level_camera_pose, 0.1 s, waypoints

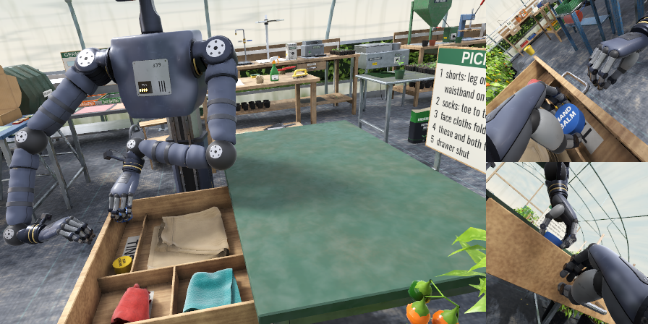R -549 573 857, 78 62 -4, 62 -78 -3, 8, tips 15 35 124, 21 58 125, 4 58 125, -12 59 121, -27 61 109. L -443 519 905, -10 99 -8, 18 10 98, 50, tips 16 -13 124, 20 -78 125, 4 -78 125, -12 -71 122, -27 -74 109. Base. Camera 1317, -3 38 92, 100 9 0
R363643464578562496562422497008t500500500i500500500m500500500r500500500l500500500 L389630476490599492518510598050t500500500i500500500m500500500r500500500l500500500 B500500500

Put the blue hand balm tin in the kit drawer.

Ri500499500l500501500 L389643476490599492516510598034t500491499i500504500m501504499l500499500
